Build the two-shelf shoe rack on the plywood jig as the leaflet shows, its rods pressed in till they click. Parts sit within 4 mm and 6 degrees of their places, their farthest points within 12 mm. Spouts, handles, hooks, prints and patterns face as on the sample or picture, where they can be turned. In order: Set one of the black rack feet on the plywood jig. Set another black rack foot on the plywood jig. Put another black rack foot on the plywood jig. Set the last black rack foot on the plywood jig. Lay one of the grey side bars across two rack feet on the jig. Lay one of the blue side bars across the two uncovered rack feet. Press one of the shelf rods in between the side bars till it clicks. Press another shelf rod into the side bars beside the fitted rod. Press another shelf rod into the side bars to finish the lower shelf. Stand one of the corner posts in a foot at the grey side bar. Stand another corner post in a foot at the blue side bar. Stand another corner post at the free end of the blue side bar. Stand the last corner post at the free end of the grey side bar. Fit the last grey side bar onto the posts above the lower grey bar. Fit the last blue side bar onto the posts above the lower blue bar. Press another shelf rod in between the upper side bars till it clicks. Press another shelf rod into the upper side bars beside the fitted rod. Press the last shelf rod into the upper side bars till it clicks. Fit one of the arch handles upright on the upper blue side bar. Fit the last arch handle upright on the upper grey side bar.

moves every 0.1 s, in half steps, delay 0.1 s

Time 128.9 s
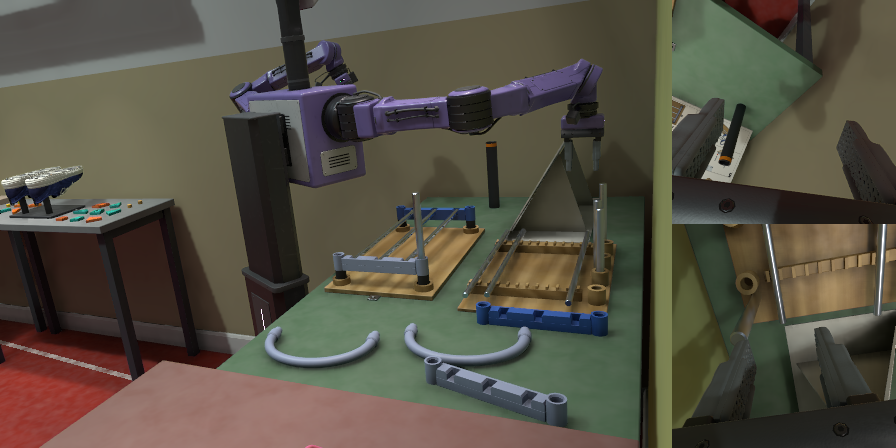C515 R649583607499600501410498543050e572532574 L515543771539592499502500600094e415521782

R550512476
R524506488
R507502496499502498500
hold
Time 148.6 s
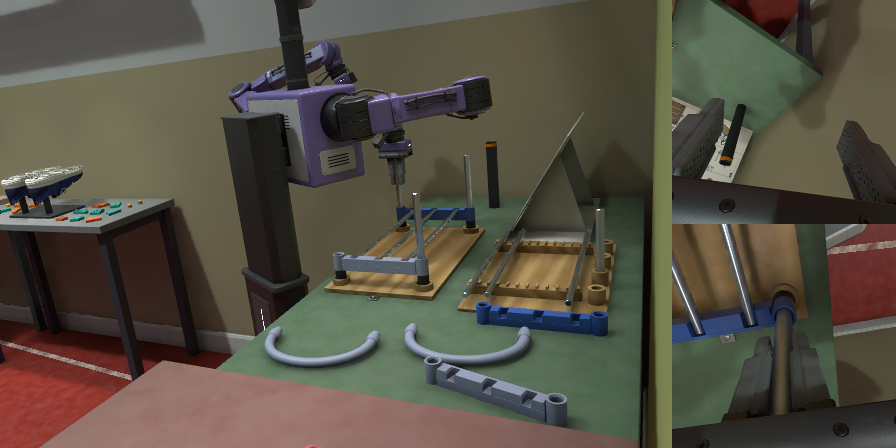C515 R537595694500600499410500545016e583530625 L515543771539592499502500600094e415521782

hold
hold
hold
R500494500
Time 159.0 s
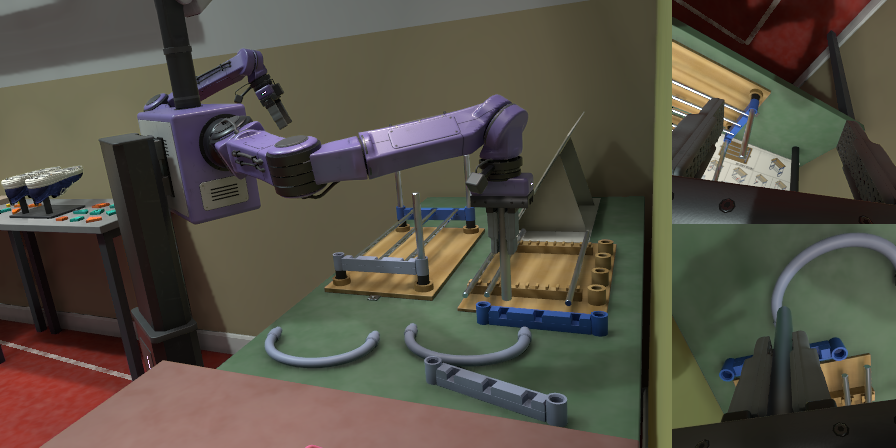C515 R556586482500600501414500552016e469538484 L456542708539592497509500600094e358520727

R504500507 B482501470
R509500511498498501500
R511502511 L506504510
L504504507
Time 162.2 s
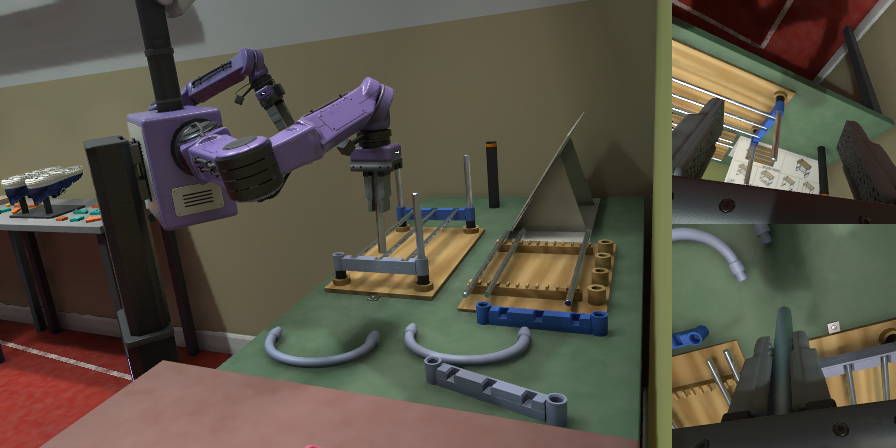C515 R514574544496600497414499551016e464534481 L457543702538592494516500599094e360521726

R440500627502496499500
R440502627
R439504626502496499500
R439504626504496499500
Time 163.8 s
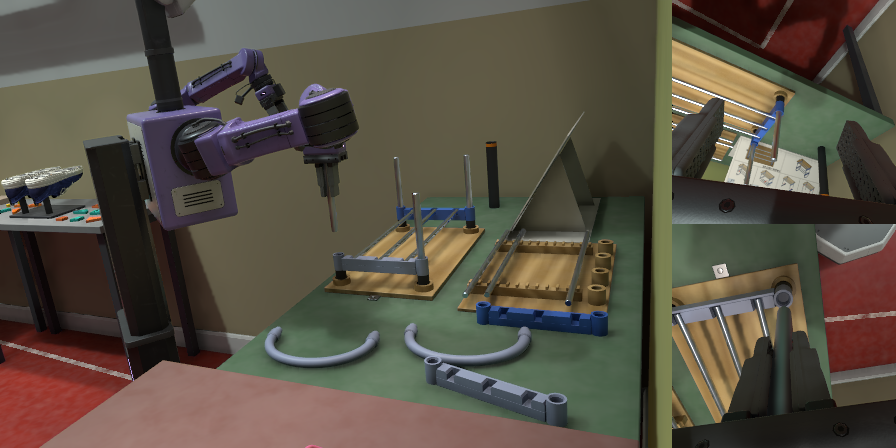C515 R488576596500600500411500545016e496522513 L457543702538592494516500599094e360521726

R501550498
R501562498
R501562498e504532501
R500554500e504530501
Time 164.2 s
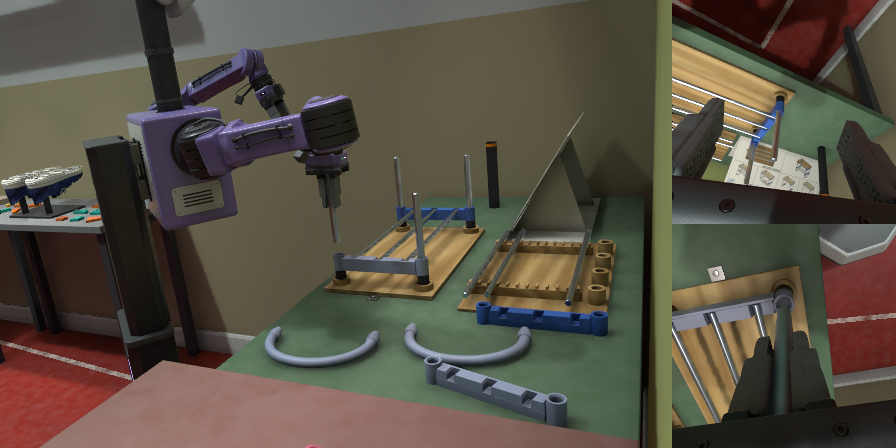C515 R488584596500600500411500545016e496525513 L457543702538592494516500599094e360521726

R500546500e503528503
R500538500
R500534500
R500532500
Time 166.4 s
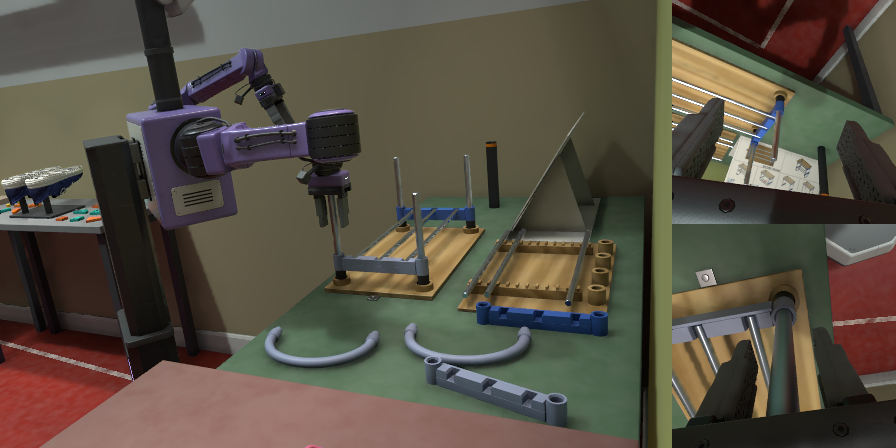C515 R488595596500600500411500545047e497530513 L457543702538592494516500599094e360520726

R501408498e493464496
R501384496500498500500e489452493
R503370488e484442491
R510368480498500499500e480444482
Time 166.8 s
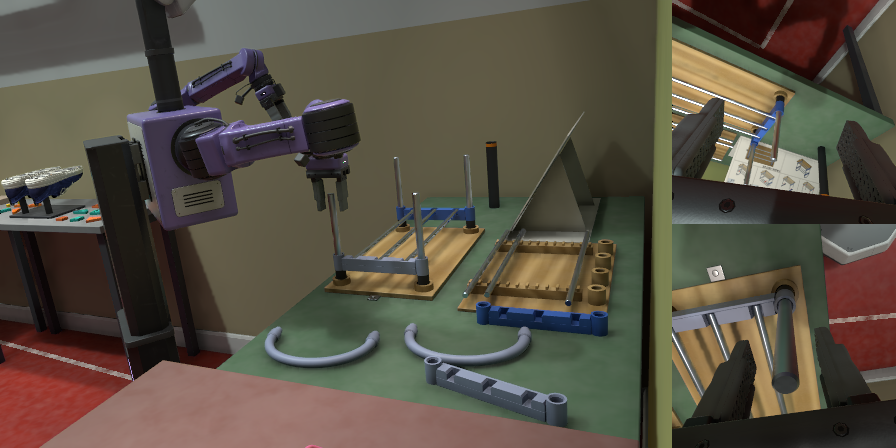C515 R489580596500600500410500544050e495522512 L457543702538592494516500599094e360521726

R519378460498508499500e470456465
R529398439499514498500
R540430414499524498500
R549464395499534498500
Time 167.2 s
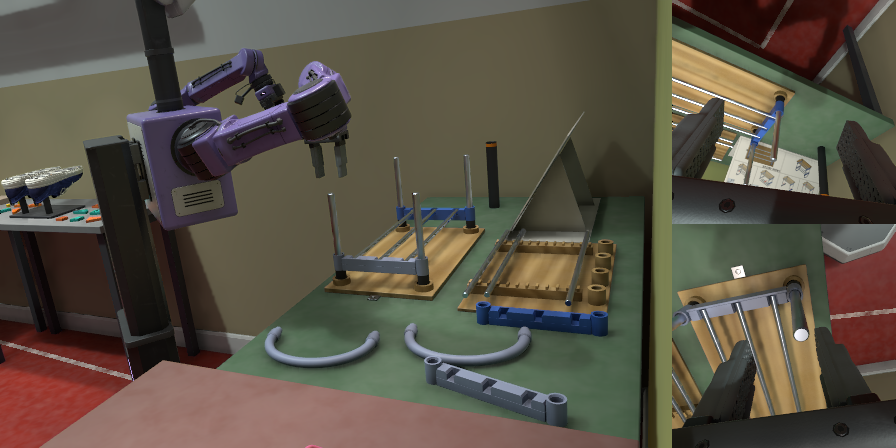C515 R492560589501600500412501548050e489517504 L457543702538592494516500599094e360521726

R554498384497542497500
R555522382496546499500
R554540384496548499500
R552548386496548499500
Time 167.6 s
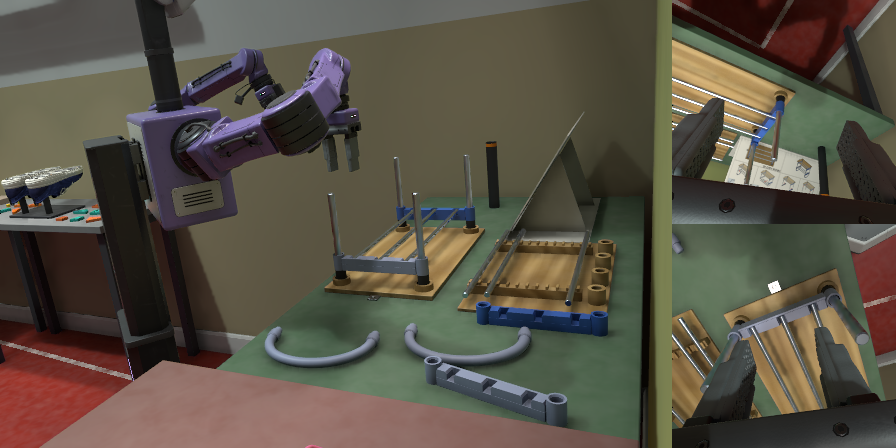C515 R501559570502600498426503567050e478524491 L457543702538592494516500599094e360521726

R551554390496548499500
R549556389497548497500
R549558389496550499500
R549560389498550499500
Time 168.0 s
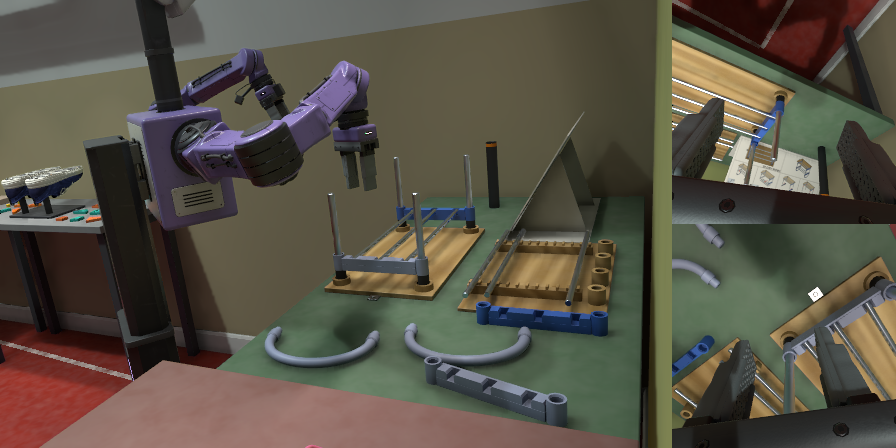C515 R509568552502600497447504585050e467534482 L457543702538592494516500599094e360521726

R549560389498550499500
R550560387498550499500e444526476
R548560385498548499500e449522482
R549558383498548499500
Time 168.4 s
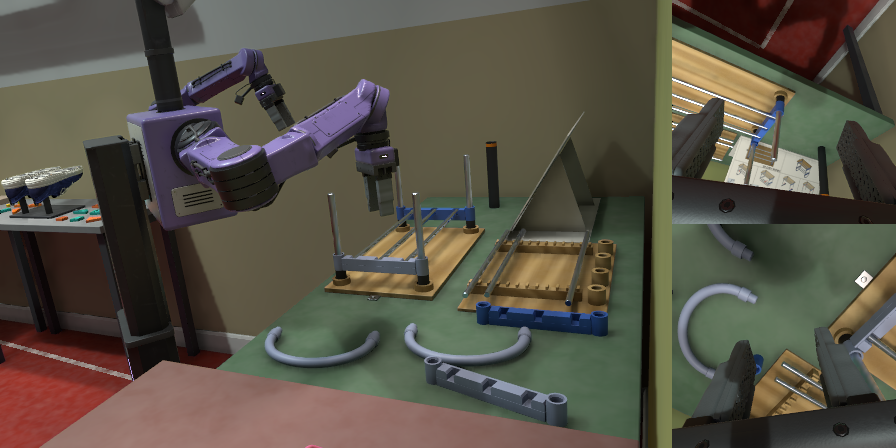C515 R518577534501600496473504596050e458539478 L457543702538592494516500599094e360521726

R549558381500548500500
R549560381501546498500
R550560379501544498500
R550560379501544498500
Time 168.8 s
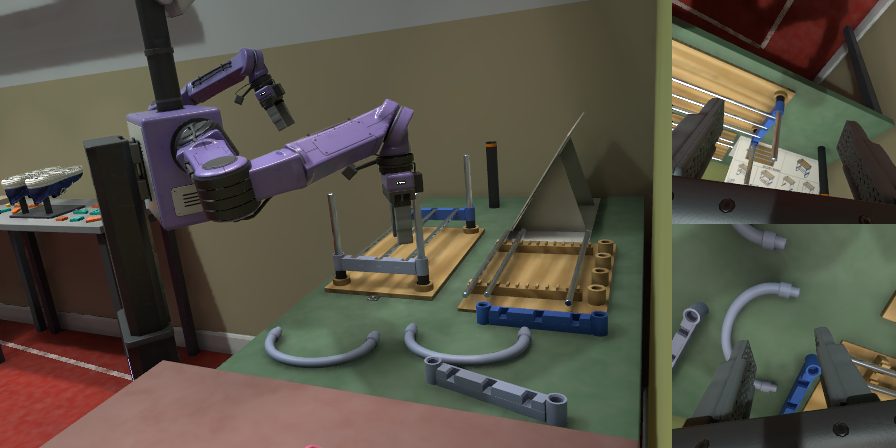C515 R526587515500600497500503600050e452542477 L457543702538592494516500599094e360521726

R550558379500544500500
R550558379500542500500
R548558378501540498500
R547558380501538498500
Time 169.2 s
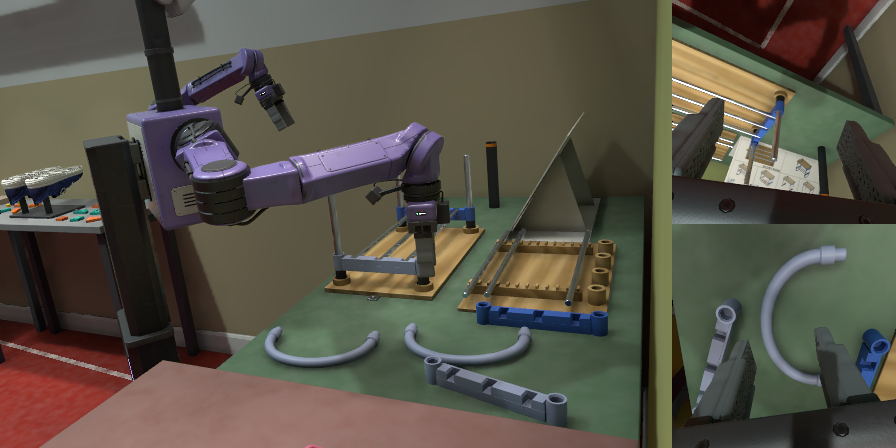C515 R534596495499600498524502597050e454542477 L457543702538592494516500599094e360521726

R547558380501538498500
R547558380501538498500
R547558380499540498500
R544556385499542498500
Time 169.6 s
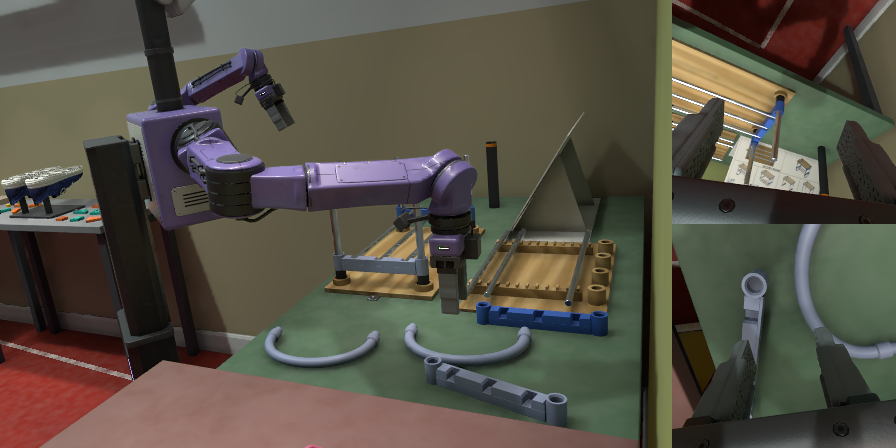C515 R541605478498600500542501591050e459540478 L457543702538592494516500599094e360521726

R537546404499542498500
R529532425497540495500
R519518453497530495500
hold
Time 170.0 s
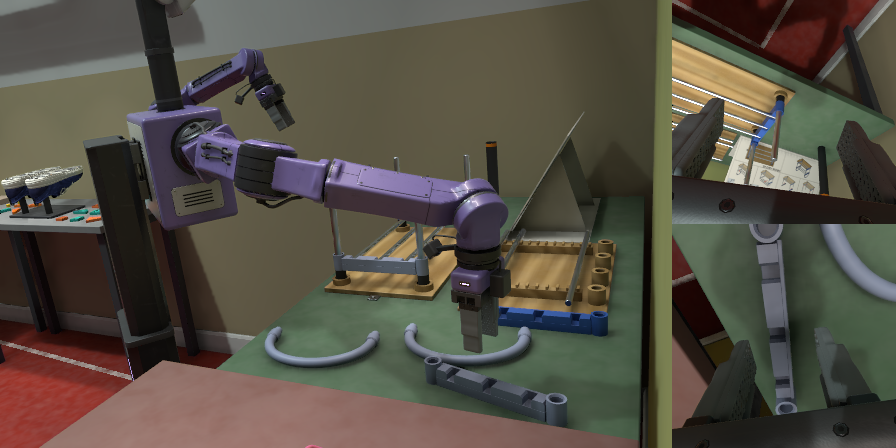C515 R548614461499600501564500577050e472536485 L458543702538592494516500599094e360521726

hold
hold
hold
hold
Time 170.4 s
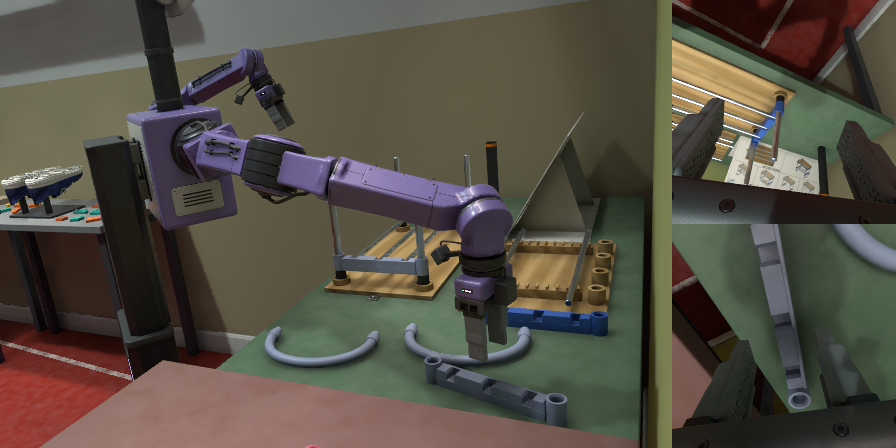C515 R549614459500600500568500573050e472535485 L457543702538592494516500599094e360521726

R500522500
R500546500
R498570499
R500578500
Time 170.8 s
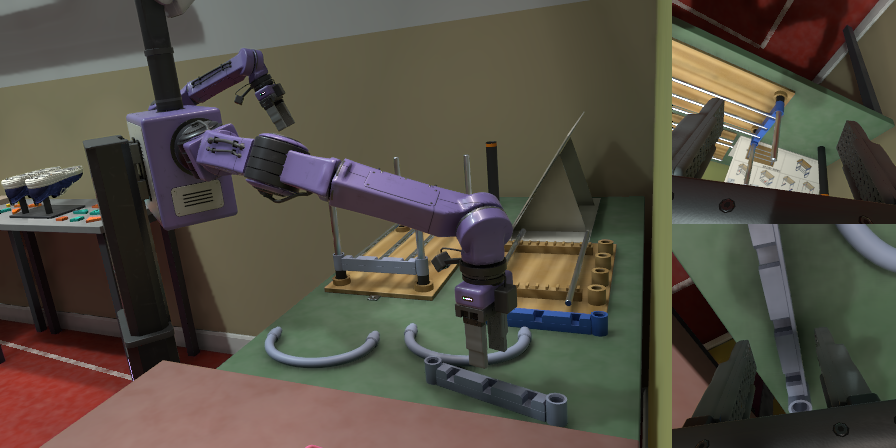C515 R549619459500600500568500573050e474536486 L457543702538592494516500599094e360521726

R500574500
R500562500
R500548500500500500500
R500536500
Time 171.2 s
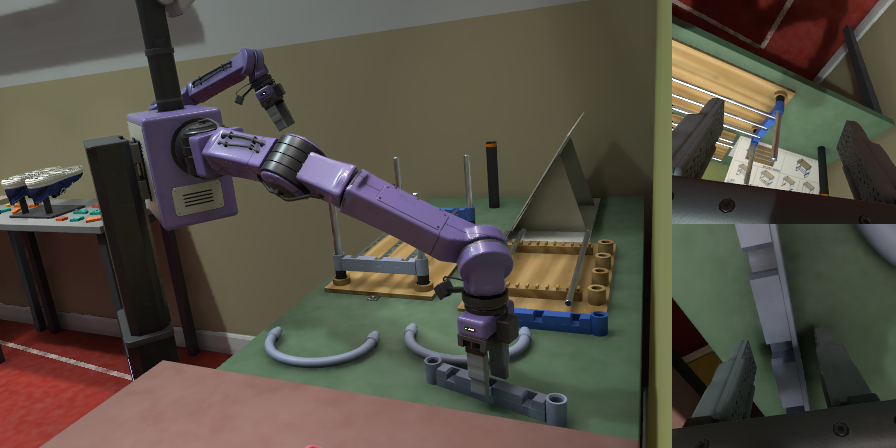C515 R548631459500600500568500573050e480538491 L457543702538592494516500599094e360521726

R500522500
hold
hold
hold
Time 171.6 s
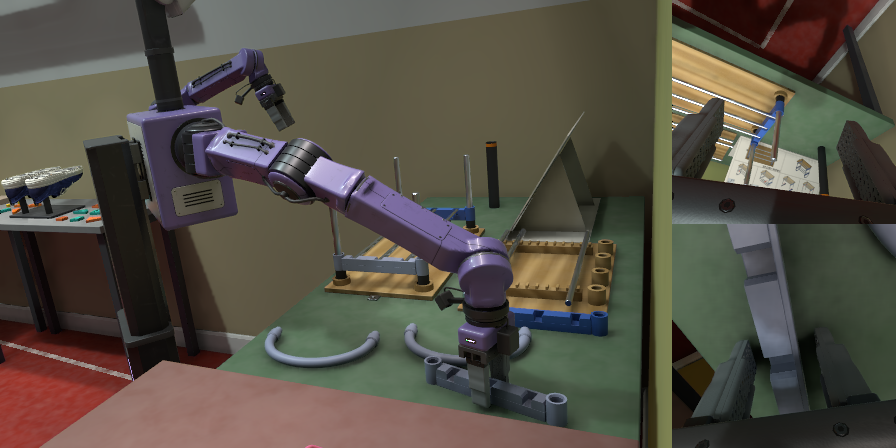C515 R548634459500600500568500573050e482541494 L457543702538592494516500599094e360521726

R500500500500500500460
R500500500500500500460
R500500500500500500460
hold
R500500500
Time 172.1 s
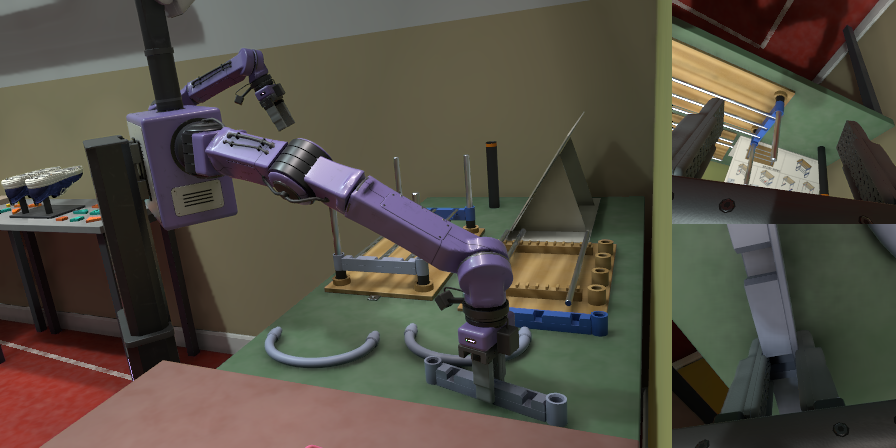C515 R548634459500600500568500573023e482541494 L457543702538592494516500599094e360521726

hold
hold
R499476502500490500500
R499454504500476500500
R492432514500456500500
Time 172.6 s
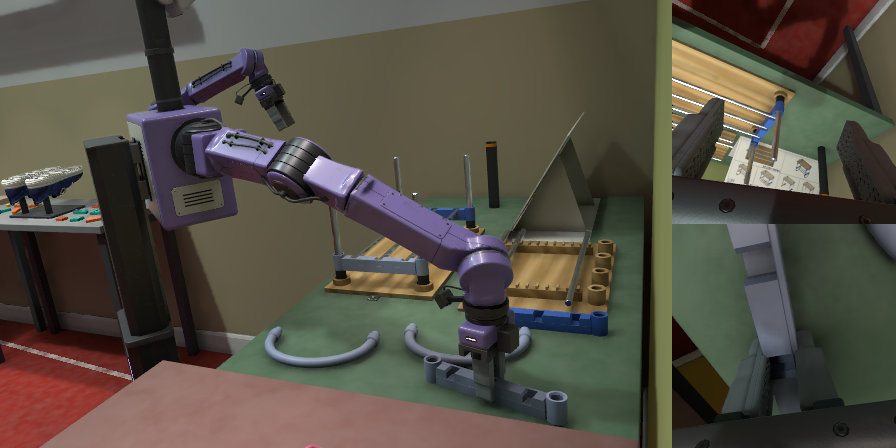C515 R549633459500600500566500575023e482540493 L458543702538592494516500599094e360521726

R484424527499438502500
R477418546499428502500
R473414559499422502500
R472412571498422501500
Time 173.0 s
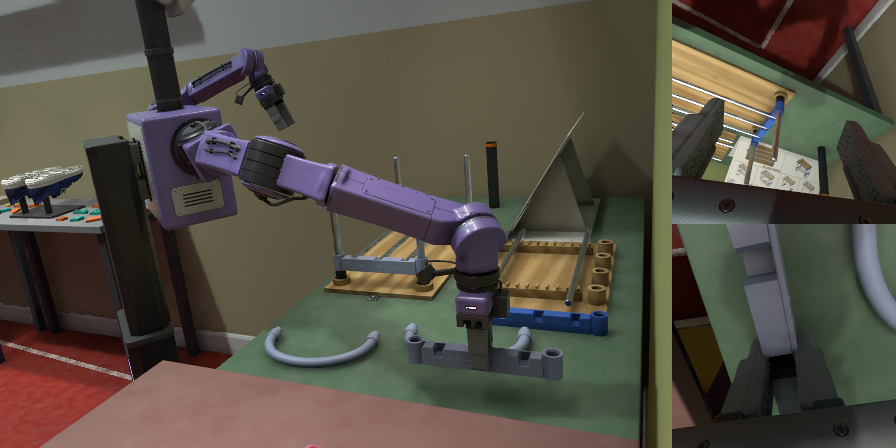C515 R546620464499600500536501593023e472536485 L457543702538592494516500599094e360521726

R471410577498422499500
R467410584498422501500
R465410592498422501500
R465414598498420501500
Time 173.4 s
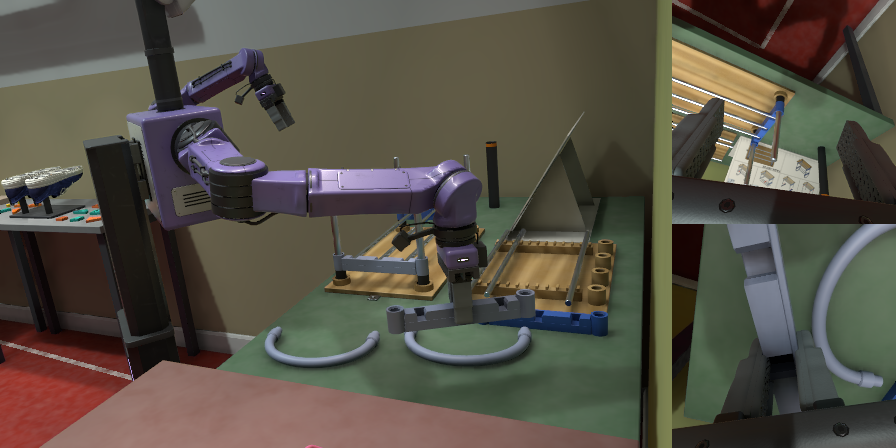C515 R540603479501600498486502599023e456543478 L457543702538592494516500599094e360521726

R464418602498420501500
R465424605498420501500
R467428607499422502500
R469432608499422502500
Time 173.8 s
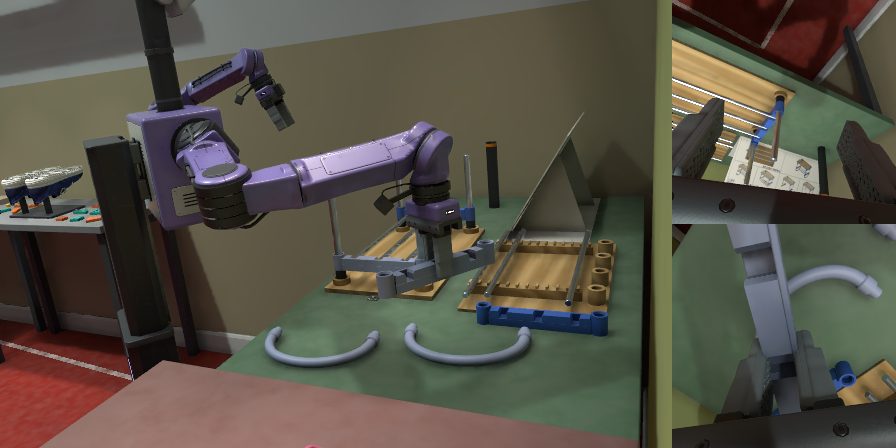C515 R535591494502600496448504585023e453544477 L457543702538592494516500599094e360521726

R468436609499420502500
R469440612499420502500
R471444614501420502500
R471450614501420502500
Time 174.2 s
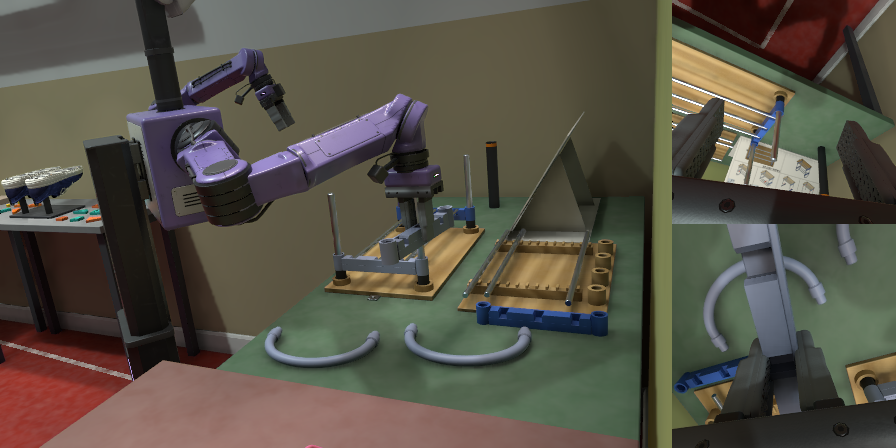C515 R531581512504600497416505554023e454543477 L457543702538592494516500599094e360521726

R471454614501420502500
R471458612501420502500
R473462615501422502500
R473466615501422502500
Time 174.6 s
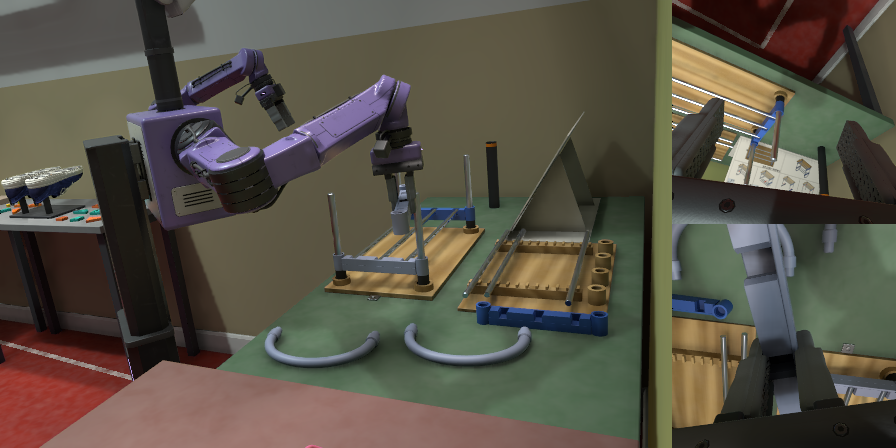C515 R526573531504600499401504511023e460539479 L457543702538592494516500599094e360521726

R472470617501422502500
R472476617501422502500
R472482617501422502500
R470488618501420502500
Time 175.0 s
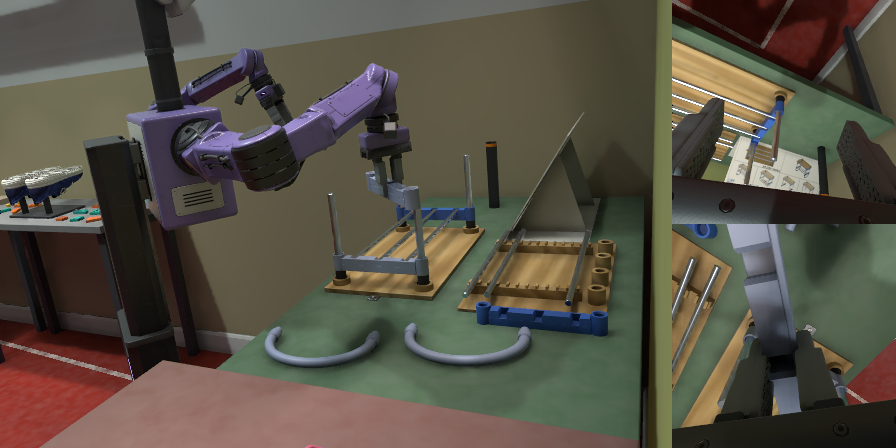C515 R521567553503600501408503460023e472530485 L457543702538592494516500599094e360521726

R469494620499420502500
R467500622499422504500e567458564
R467506622499426504500
R469512608501434504500
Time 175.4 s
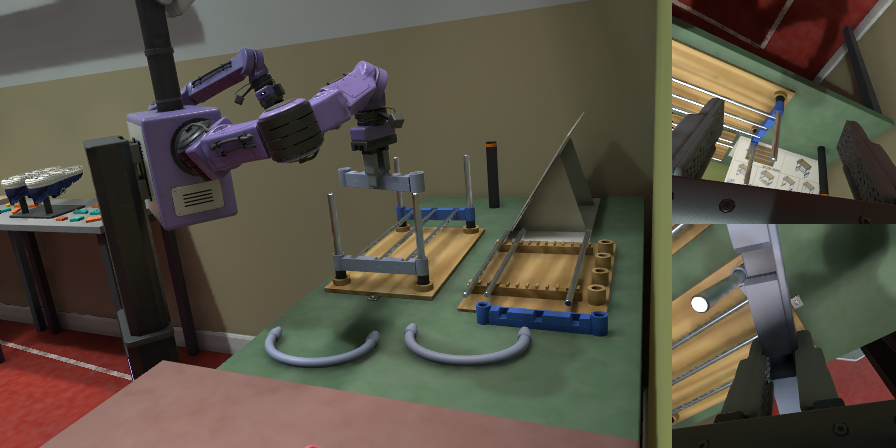C515 R517567570502600500431501428023e480523492 L457543702538592494516500599094e360521726

R472516588501446504500
R481512555501466502500
hold
hold
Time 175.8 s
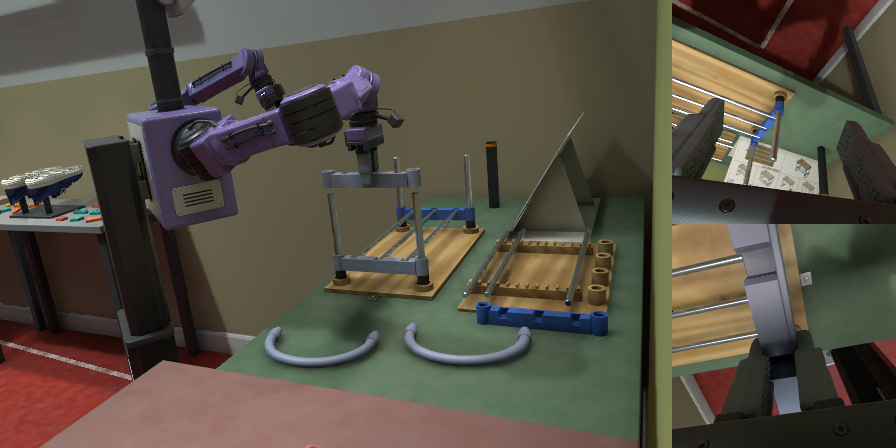C515 R512569584500600500455500411023e489519503 L457543702538592494516500599094e360521726

hold
hold
hold
R502514501
R504526501498500499500
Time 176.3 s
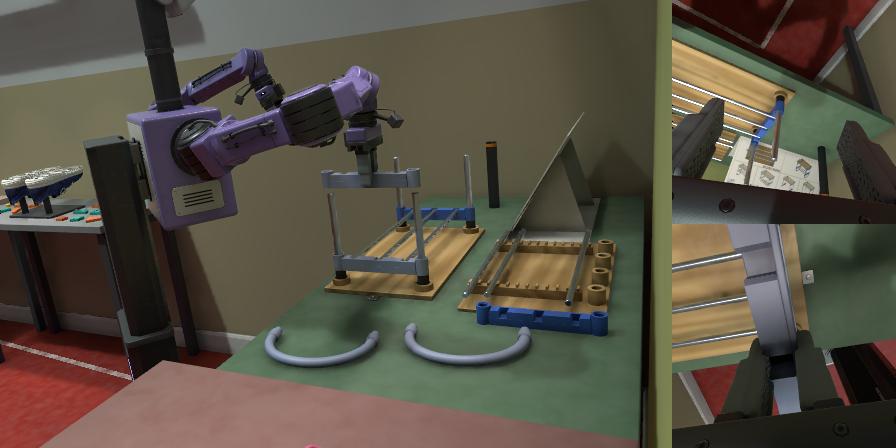C515 R512569584499600501456500410023e489519503 L457543702538592494516500599094e360521726

R502534501
R502532501
R500532500
R500530500
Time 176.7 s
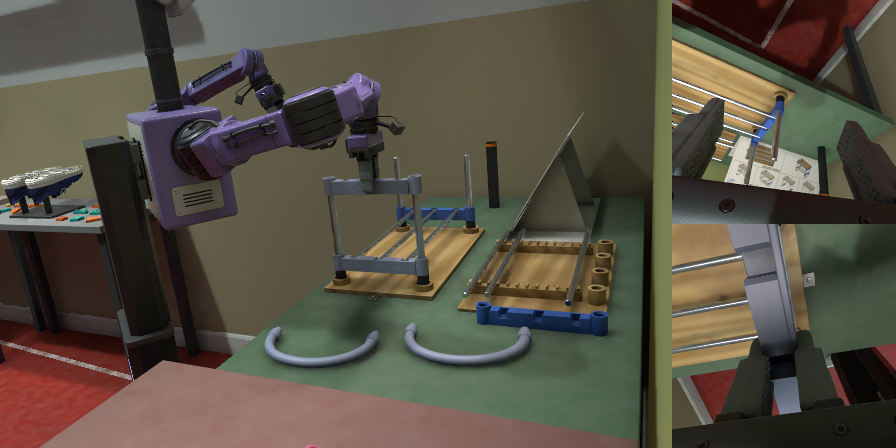C515 R513574584500600500456500410023e490520504 L457543702538592494516500599094e360521726

R499532498
R501536496
R504534495
R503530497
